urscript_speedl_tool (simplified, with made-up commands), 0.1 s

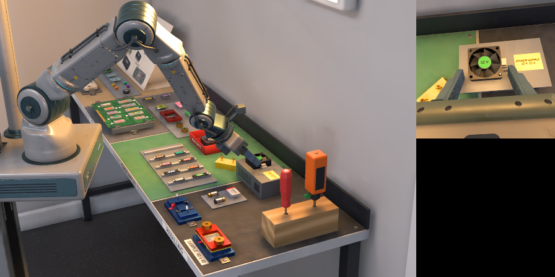R 99 856 1772, 61 74 27, 40 0 -92, 73. Base. Camera 943, -1 41 91, 100 3 0

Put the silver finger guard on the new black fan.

speedl(in_tool([0.041, -0.065, -0.070, 0.00, 0.00, 0.00]), a=5)
rq_move(101)
set_base([0.000, 0.000, 0.00])
